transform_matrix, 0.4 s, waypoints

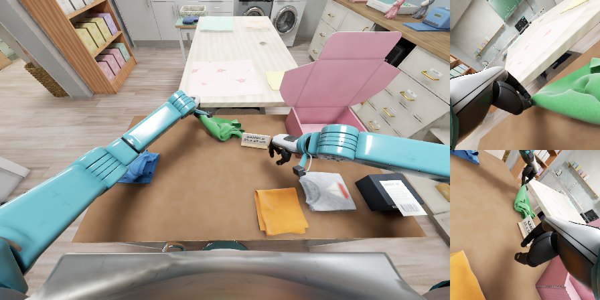R 424 -181 912, 1 0 -100, 88 48 0, 8, tips 15 30 125, 15 63 125, 6 44 74. L 676 123 894, 23 0 -97, -97 -1 -23, 0, tips 16 -40 123, 17 -54 124, 7 -45 63. Base. Head 0 54. Camera 137 0 1365, 58 0 -81, 0 -100 0
right matrix: -0.477 0.879 0.005 0.424 0.879 0.477 -0.001 -0.181 -0.003 0.004 -1.000 0.912; gripper: 0.008; thumb: 0.015 0.030 0.125; index: 0.015 0.063 0.125; middle: 0.006 0.044 0.074
left matrix: 0.014 -0.974 0.226 0.676 -1.000 -0.015 0.001 0.123 0.003 -0.226 -0.974 0.894; gripper: 0.000; thumb: 0.016 -0.040 0.123; index: 0.017 -0.054 0.124; middle: 0.007 -0.045 0.063
base: 0.000 0.000 0.000
head: -0.002 0.949

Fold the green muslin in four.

right matrix: -0.477 0.879 0.005 0.424 0.879 0.477 -0.002 -0.181 -0.004 0.004 -1.000 0.912; gripper: 0.009; index: 0.015 0.064 0.125
left matrix: 0.014 -0.911 0.411 0.651 -1.000 -0.016 0.000 0.150 0.007 -0.411 -0.911 0.952; thumb: 0.017 -0.052 0.119; index: 0.019 -0.043 0.119
